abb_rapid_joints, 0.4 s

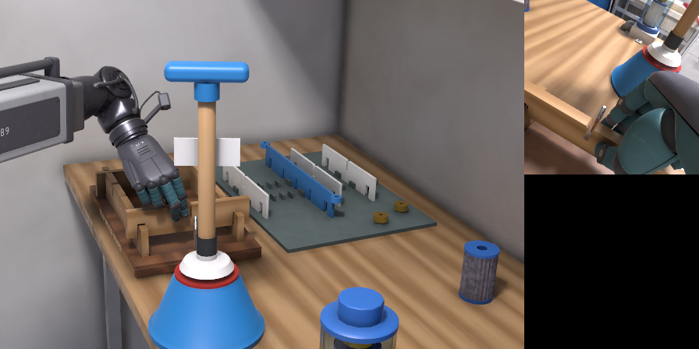R joints -43 86 16 -42 -96 129, 506 230 87, 31 0 -95, 15 -99 5, 7, tips 15 36 122, 23 60 122, 7 58 122, -8 28 64, -17 31 56. Torso joints 622. Base. Camera 204 -1075 683, 30 88 -37, 95 -32 2
MoveAbsJ [-42.7,86.0,16.5,-41.8,-95.9,129.0], vmax, fine, tool0;
g_MoveTo 7.4;
Set_thumb [15.3,36.4,121.8];
Set_index [23.0,59.9,121.9];
Set_middle [6.7,57.7,122.4];
Set_ring [-8.2,28.5,64.0];
Set_little [-17.3,30.6,56.3];
Set_torso [622.2];
Set_base [0.0,0.0,0.0];

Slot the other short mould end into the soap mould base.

MoveAbsJ [-42.7,85.5,16.7,-41.8,-95.5,129.4], vmax, fine, tool0;
g_MoveTo 0.0;
Set_thumb [14.8,49.9,116.3];
Set_index [22.3,54.7,120.5];
Set_middle [5.9,48.4,118.2];
Set_ring [-8.7,28.7,62.4];
Set_little [-16.6,30.6,57.0];
Set_base [0.1,0.1,0.0];
